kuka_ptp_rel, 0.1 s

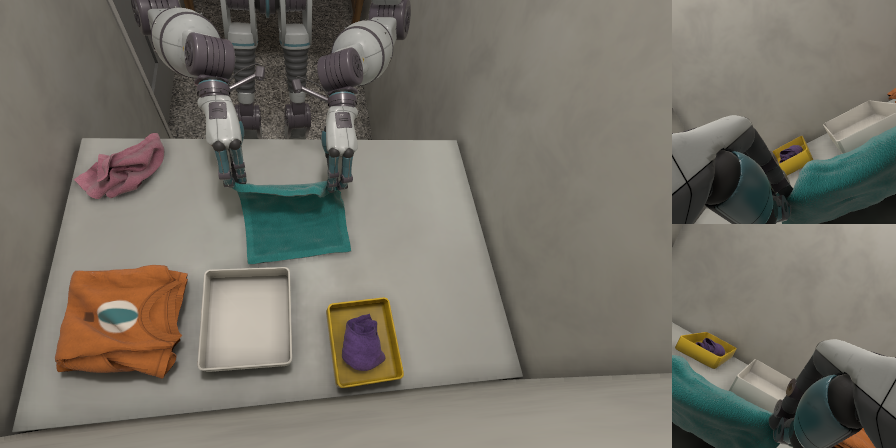R joints 7 13 -19 126 -14 -56 31, 601 -106 129, 49 7 -87, 87 -4 49, 0, tips 19 49 153, 31 57 153, 6 63 154. L joints 11 21 -25 122 -17 -55 43, 614 108 106, 49 -7 -87, -87 -4 -49, 0, tips 15 -51 152, 26 -66 155, 5 -59 154. Torso joints 550. Base. Camera 1035 -42 822, -40 18 -90, 14 98 13

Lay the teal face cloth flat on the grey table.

R: PTP_REL {A1 -0.73, A2 0.00, A3 -0.01, A4 0.39, A5 -0.34, A6 0.27, A7 0.09}
L: PTP_REL {A1 -0.57, A2 0.02, A3 0.02, A4 0.31, A5 -0.33, A6 0.15, A7 0.11}
